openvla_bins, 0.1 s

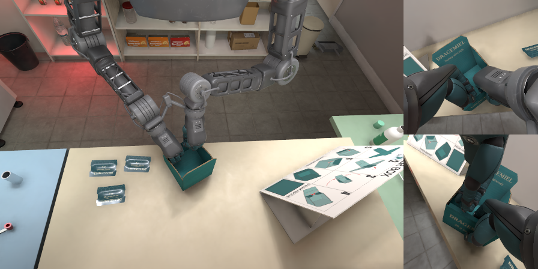R -93 71 795, 6 42 90, 60 71 -37, 5, tips 15 31 124, 21 52 124, 4 51 125, -12 55 121. L -56 28 749, -31 33 89, -36 -91 21, 0, tips 14 -41 123, 21 -51 126, 4 -50 124, -12 -51 121. Camera 745, 7 -51 -86

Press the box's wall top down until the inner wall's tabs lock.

128 128 128 128 128 128 0 128 128 128 128 128 128 128 128 128 128 128 128 128 129 131 128 128 128 0 128 128 128 128 129 128 128 128 128 128 130 128
